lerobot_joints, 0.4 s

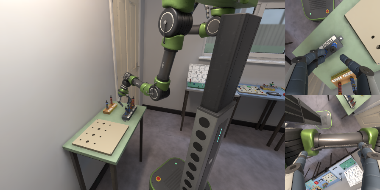R joints 3 81 130 2 110 -1, 250 -232 1642, 0 0 -100, 100 0 0, 126, tips 0 -75 146, 12 74 147, -12 74 147. L joints -1 5 91 -33 -90 -101, 503 257 969, -2 -11 -99, 18 98 -11, 37, tips 0 27 146, 12 -26 147, -12 -26 147. Torso joints 833. Base. Camera -365 775 1537, 70 -57 -43, -63 -78 2
{"right_j1.pos": 2.7, "right_j2.pos": 80.7, "right_j3.pos": 129.7, "right_j4.pos": 1.8, "right_j5.pos": 109.7, "right_j6.pos": -1.4, "right_grip.pos": 100, "right_thumb_x.pos": 0.0, "right_thumb_y.pos": -74.8, "right_thumb_z.pos": 145.6, "right_index_x.pos": 11.5, "right_index_y.pos": 73.6, "right_index_z.pos": 146.7, "right_middle_x.pos": -11.5, "right_middle_y.pos": 73.6, "right_middle_z.pos": 146.7, "left_j1.pos": -1.2, "left_j2.pos": 4.5, "left_j3.pos": 91.1, "left_j4.pos": -33.2, "left_j5.pos": -89.6, "left_j6.pos": -100.6, "left_grip.pos": 29, "left_thumb_x.pos": 0.0, "left_thumb_y.pos": 27.3, "left_thumb_z.pos": 145.9, "left_index_x.pos": 11.5, "left_index_y.pos": -26.5, "left_index_z.pos": 146.9, "left_middle_x.pos": -11.5, "left_middle_y.pos": -26.0, "left_middle_z.pos": 146.8, "t1.pos": 832.7, "forward.pos": 0.0, "left.pos": 0.0, "turn_left.pos": 0.0}

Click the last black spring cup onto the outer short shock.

{"right_j1.pos": 2.6, "right_j2.pos": 80.7, "right_j3.pos": 129.7, "right_j4.pos": 1.8, "right_j5.pos": 109.6, "right_j6.pos": -1.4, "right_grip.pos": 100, "right_thumb_x.pos": 0.0, "right_thumb_y.pos": -74.8, "right_thumb_z.pos": 145.6, "right_index_x.pos": 11.5, "right_index_y.pos": 73.6, "right_index_z.pos": 146.8, "right_middle_x.pos": -11.5, "right_middle_y.pos": 73.6, "right_middle_z.pos": 146.8, "left_j1.pos": 1.4, "left_j2.pos": -3.7, "left_j3.pos": 108.8, "left_j4.pos": -33.1, "left_j5.pos": -96.2, "left_j6.pos": -108.0, "left_grip.pos": 32, "left_thumb_x.pos": 0.0, "left_thumb_y.pos": 28.9, "left_thumb_z.pos": 145.9, "left_index_x.pos": 11.5, "left_index_y.pos": -28.4, "left_index_z.pos": 146.8, "left_middle_x.pos": -11.5, "left_middle_y.pos": -28.0, "left_middle_z.pos": 146.8, "t1.pos": 832.6, "forward.pos": 0.0, "left.pos": -0.1, "turn_left.pos": 0.0}
